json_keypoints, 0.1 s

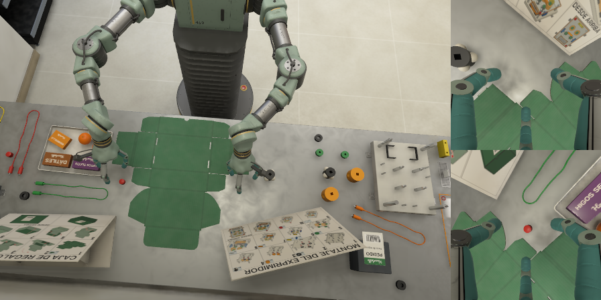R 738 -328 112, 45 -8 -89, -89 -13 -44, 85, tips 0 -50 147, 44 25 147, -44 25 147. L 737 173 112, 44 9 -90, 89 -18 42, 85, tips 0 51 147, 44 -25 147, -44 -25 147. Base. Camera 952 102 1149, -30 0 -95, -7 100 2
{"right": {"points": [683.6, -318.9, 218.3, 784.3, -321.3, 134.6, 690.7, -335.4, 88.5], "thumb": [0.0, -50.4, 146.6], "index": [43.9, 25.4, 146.8], "middle": [-43.9, 25.4, 146.8]}, "left": {"points": [684.4, 162.8, 219.1, 783.7, 163.8, 133.6, 689.8, 182.6, 89.7], "thumb": [0.0, 50.9, 146.5], "index": [43.8, -25.3, 146.6], "middle": [-43.8, -25.2, 146.6]}, "base": [0.0, 0.0, 0.000]}

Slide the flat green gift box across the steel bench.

{"right": {"points": [684.2, -318.5, 220.4, 783.2, -320.2, 134.5, 688.8, -337.8, 90.8], "thumb": [0.0, -50.6, 146.7], "index": [43.7, 26.1, 146.8], "middle": [-43.7, 26.1, 146.8]}, "left": {"points": [684.4, 162.8, 218.9, 783.7, 163.8, 133.4, 689.8, 182.7, 89.5], "thumb": [0.0, 50.4, 146.7], "index": [44.4, -25.4, 146.8], "middle": [-44.4, -25.4, 146.8]}, "base": [0.0, -0.1, 0.000]}
